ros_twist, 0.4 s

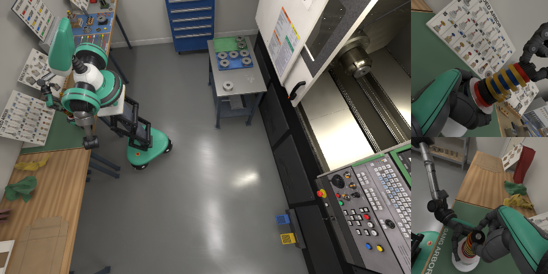R 403 -22 206, -34 8 -94, 21 98 0, 14, tips 13 27 123, 17 68 126, 7 44 65, -10 41 58, -21 40 52. L 405 -35 86, 30 -95 -2, -95 -31 9, 61, tips 14 -12 124, 21 -88 125, 4 -89 125, -12 -92 121, -27 -91 108. Base. Camera -684 943 1361, -4 -43 -90, -99 13 -2

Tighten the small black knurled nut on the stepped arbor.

right_twist: {linear: {x: -0.001, y: 0.001, z: 0.000}, angular: {x: 0.01, y: 0.00, z: -0.17}}
right_gripper: {position: 0.000}
right_thumb: {thumb_x: 0.006, thumb_y: -0.006, thumb_z: 0.004}
right_index: {index_x: -0.004, index_y: 0.007, index_z: 0.005}
right_middle: {middle_x: 0.000, middle_y: 0.003, middle_z: -0.004}
right_ring: {ring_x: -0.002, ring_y: 0.002, ring_z: -0.002}
right_little: {little_x: -0.001, little_y: 0.002, little_z: -0.003}
left_twist: {linear: {x: 0.000, y: 0.000, z: 0.000}, angular: {x: 0.00, y: 0.00, z: 0.00}}
left_gripper: {position: 0.047}
left_thumb: {thumb_x: 0.000, thumb_y: 0.000, thumb_z: 0.000}
left_index: {index_x: 0.000, index_y: 0.000, index_z: 0.000}
left_middle: {middle_x: 0.000, middle_y: 0.000, middle_z: 0.000}
left_ring: {ring_x: 0.000, ring_y: 0.000, ring_z: 0.000}
left_little: {little_x: 0.000, little_y: 0.000, little_z: 0.000}
cmd_vel: {linear: {x: 0.000, y: 0.000}, angular: {z: 0.000}}
